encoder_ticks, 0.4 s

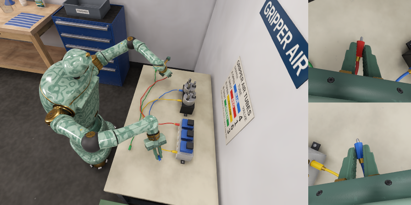R joints 127 27 -116 75 -138 105 67, 693 -295 100, 34 -50 -79, -82 -58 1, 14. L joints 128 44 -113 89 -143 103 62, 663 369 99, 39 46 -80, 76 -65 0, 13. Torso joints 190. Base. Camera 685 -612 1004, -8 60 -80, 98 19 5
3494,2359,731,2907,478,3248,2811,14,3506,2547,761,3057,420,3217,2752,13,190,0,0,2048

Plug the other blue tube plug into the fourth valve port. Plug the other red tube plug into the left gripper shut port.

3452,2355,799,2914,503,3073,2670,0,3444,2501,834,3008,479,3047,2615,0,190,0,0,2048
